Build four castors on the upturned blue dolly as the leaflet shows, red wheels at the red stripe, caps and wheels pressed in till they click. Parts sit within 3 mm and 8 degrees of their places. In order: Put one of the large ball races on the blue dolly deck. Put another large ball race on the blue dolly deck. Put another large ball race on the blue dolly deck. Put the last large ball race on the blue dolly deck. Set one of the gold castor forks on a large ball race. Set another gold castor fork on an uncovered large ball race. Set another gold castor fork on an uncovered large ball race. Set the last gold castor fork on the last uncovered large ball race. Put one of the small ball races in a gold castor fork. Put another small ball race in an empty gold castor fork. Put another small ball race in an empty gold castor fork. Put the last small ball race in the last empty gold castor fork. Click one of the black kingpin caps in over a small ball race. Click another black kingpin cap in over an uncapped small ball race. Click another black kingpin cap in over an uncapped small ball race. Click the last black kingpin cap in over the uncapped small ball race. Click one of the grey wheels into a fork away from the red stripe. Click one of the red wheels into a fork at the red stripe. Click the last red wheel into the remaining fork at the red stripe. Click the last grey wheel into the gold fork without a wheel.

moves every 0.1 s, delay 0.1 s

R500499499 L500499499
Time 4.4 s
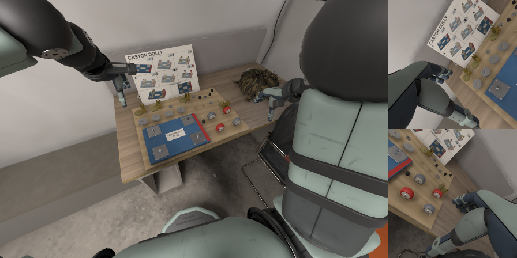C552 R564585339501600500478500597080t513490603i518589604m503590605r489590602e531507273 L443565335500600500521500402081t513510603i518411604m503411605r489410602e415513252

hold
Li501500500r500509501
Lm501500500r500536496
Li502500500m502500500r502553473
Lr502543457
Lr502520463
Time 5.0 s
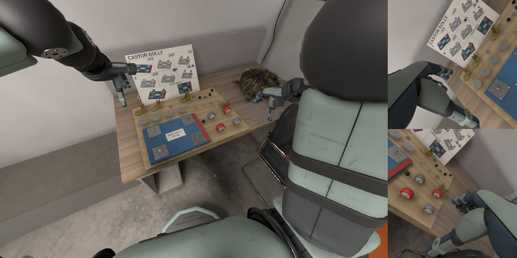C552 R564585339501600500478500597080t513490603i518589604m503590605r489590602e531507273 L443565335500600500521500402081t513510603i519411604m504411605r489447596e415513252

hold
Lr500501494
Li500501501r500499495
L498505502t500497501i500506501m500504500
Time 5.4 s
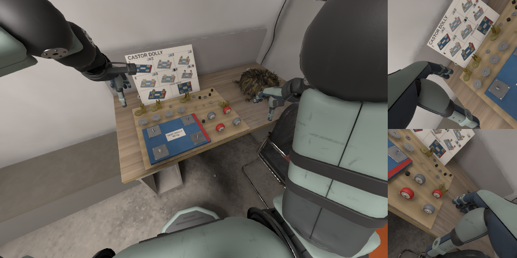C552 R564585339501600500478500597080t513490603i518589604m503590605r489590602e531507273 L443565335500600500521500402081t513511603i520411604m505411605r491467559e415513252

L496514506t500493501i500507501m500507500
R500500499 L493525513t500490501i500504500m500505500
L490535519t500496500i500499499m500505500
L488542523t500496500i500497498m500505500
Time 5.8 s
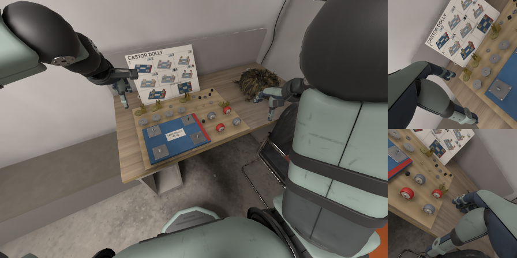C552 R564585339501600501478500597080t513490603i518589604m503590605r489590602e531507273 L441571338500600500521500402073t513504605i519421607m505416605r491466555e414516256

L486545524i500496498
L486546525i501496498
L487546525501499500500i501496498
L487546525t500496500i500494498m500502500
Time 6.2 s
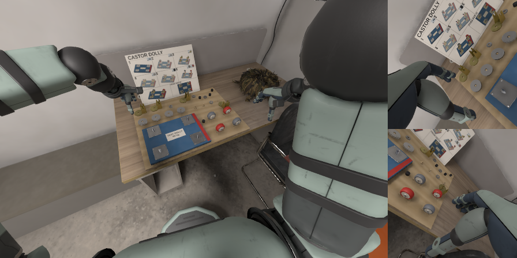C552 R565585339501600500478500597080t513490603i518589604m503590605r489590602e532507273 L435593351500600500522500402067t513500605i520421607m505421605r491466555e412527268

L487546525t500488501i500498500m500506500r500500498
L487546525t500501500i500496498m501500500r501500500e500534525
L487546525i500498499m500498500r500500501
L487544524i500500499
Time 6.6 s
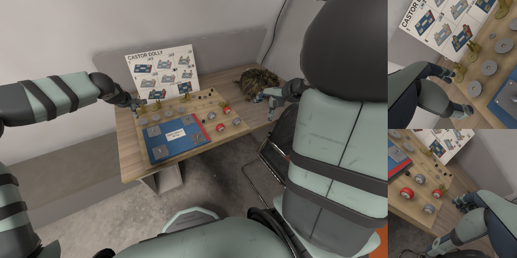C552 R565585339501600500478500597080t513490603i518589604m503590605r489590602e531507273 L430611361500600500522500403060t513494605i520419607m505424605r492466554e412537276

L488540522i500503500
L491532517
L493523512t500494500i500501500m500503500r500500499
L496513507t500486501i500503501m500507500r500500497
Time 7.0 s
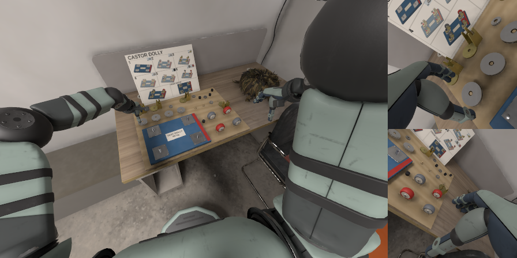C552 R565585338501600500478500597080t513490603i518589604m503590605r489590602e532507273 L425628370500600500523500403067t513500605i519420606m505421605r491466556e415550284

Lt500501500i500501500m500499500r501500500
Lm500497500r500500501
hold
hold
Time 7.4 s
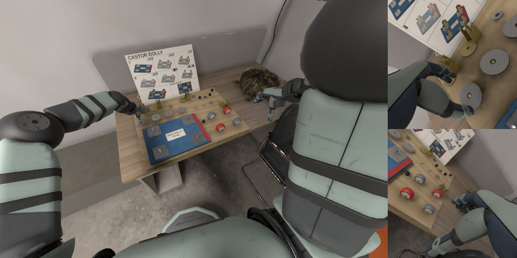C552 R565585338501600500478500597080t513490603i518589604m503590605r489590602e532507273 L424632372500600500523500403061t513496605i519422606m505423605r492466555e416553286

hold
hold
L500499498
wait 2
L500500499500499500500i500498500
L500505498t500497500i500501500m500503500
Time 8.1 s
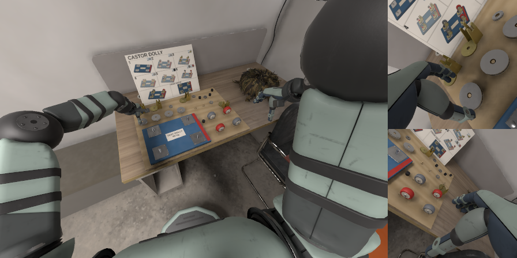C552 R565585338501600500478500597080t513490603i518589604m503590605r489590602e532507273 L424632372500600501523501403065t513499605i519422606m505422605r491466555e416553286

L500511498i500502500
L500515498
L500515499t500497500i500504500m500503500
L500514499t500494500i500506500m500506500
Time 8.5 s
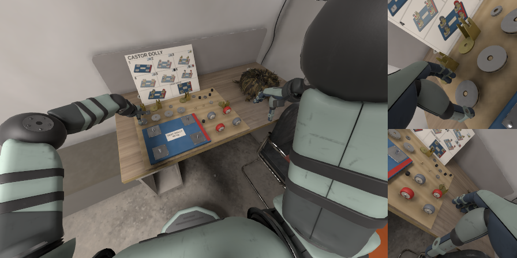C552 R565585338501600500478500597080t513490603i518589604m503590605r489590602e532507273 L424636372500600500524500403061t513497605i519423606m505424605r491466555e416556287

L500510499t500491500i500509500m500509500
L500506499t500489500i500509500m500510500
Lt500490500i500509500m500511500
Lt500497500i500499500m500501500
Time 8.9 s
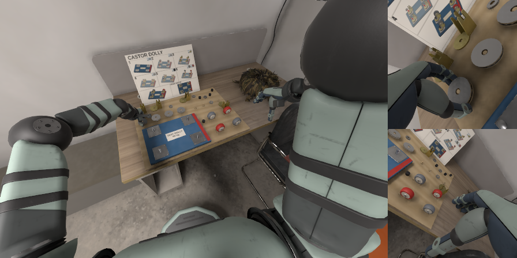C552 R565585338501600500478500597080t513490603i518589604m503590605r489590602e532507273 L424641372500600501524501403047t513490605i520431606m505432605r491466555e416559287

L501500498t501488498i500502499m500504498r500500498
Lt501480496i499506498m500508497
Lt502478496i499509499m500511497r500500497
Lt501478496i499512499m500513497
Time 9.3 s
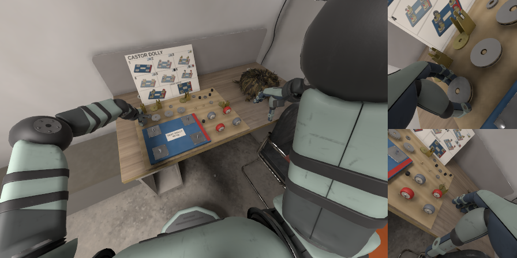C552 R565585338501600500478500597080t513490603i518589604m503590605r489590602e532507273 L424641372500600500524500403045t513489604i520431605m505432605r491466554e416559287

L500498499r500500498
L500494499r500500498
L501488498r500500498
L504480493
L509476485t502478496r500499498
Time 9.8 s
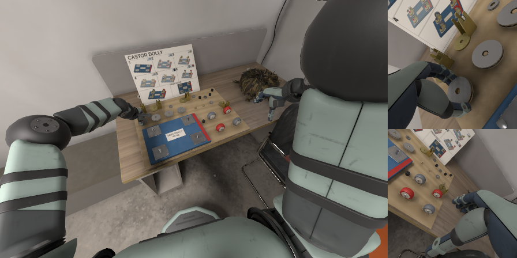C552 R565585338501600500478500597080t513490603i518589604m503590605r489590602e532507273 L424638371500600500524500403044t513489604i520432605m505432605r491466551e415555286

L518478474
L525484463e490479487
L528488458r500499498e491481487
L529490457e496483490
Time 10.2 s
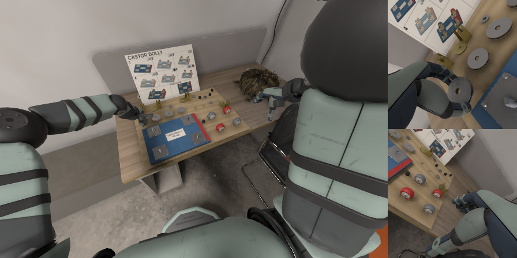C552 R565585338501600500478500597080t513490603i518589604m503590605r489590602e532507273 L431630362500600501523501403044t513489604i520432605m505433605r491465549e412547282

L529492457e500484492
L529492457e504485494
L530493457e508486496
L530494457
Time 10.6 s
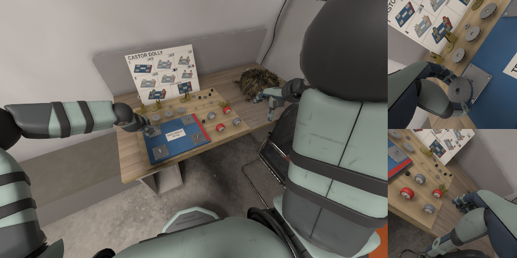C552 R565585338501600500478500597080t513490603i518589604m503590605r489590602e532507273 L444627343500600501523501403044t513489605i520432605m505433605r491464547e411540278

L527496460
L523498465
L517503474
L511506483
